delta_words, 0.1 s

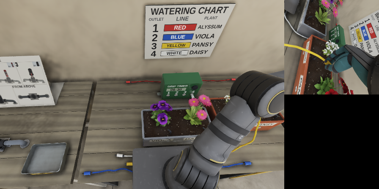R 513 493 302, 19 98 10, -80 10 60, 9, tips 12 27 105, 21 48 106, 5 49 105. Base. Head -3 53. Camera 1558, 0 80 60, 100 0 0

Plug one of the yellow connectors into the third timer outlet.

R left 58 up 27 away 43 ccw 10 tipright 1 close 9t505522492i497486495m499491496 B500500500
